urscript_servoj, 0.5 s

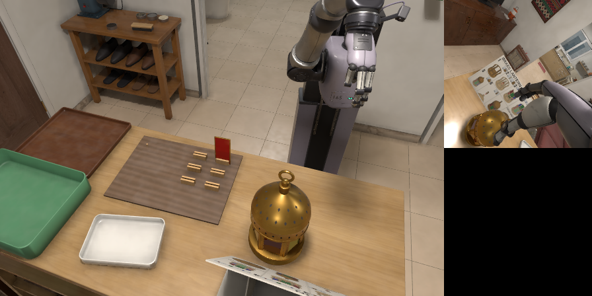R joints 155 -6 1 36 2 -83 6, 549 -93 479, 0 0 -100, 100 -1 0, 67, tips 13 -2 104, 20 76 106, 5 80 105, -9 34 56. Torso joints 713. Base. Camera 1156 -276 893, -70 -12 -71, -14 99 -3
servoj([2.7119, -0.1005, 0.0103, 0.6204, 0.0302, -1.4416, 0.0995])
rq_move(43)
set_thumb([0.013, -0.002, 0.104])
set_index([0.020, 0.076, 0.106])
set_middle([0.005, 0.080, 0.105])
set_ring([-0.009, 0.034, 0.056])
set_torso([0.713])
set_base([0.000, 0.000, 0.0000])

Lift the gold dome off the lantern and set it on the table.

servoj([2.7072, -0.0339, -0.0728, 0.9551, -0.0141, -1.0465, 0.1063])
rq_move(148)
set_thumb([0.013, 0.013, 0.104])
set_index([0.020, 0.058, 0.106])
set_middle([0.005, 0.058, 0.105])
set_ring([-0.008, 0.034, 0.056])
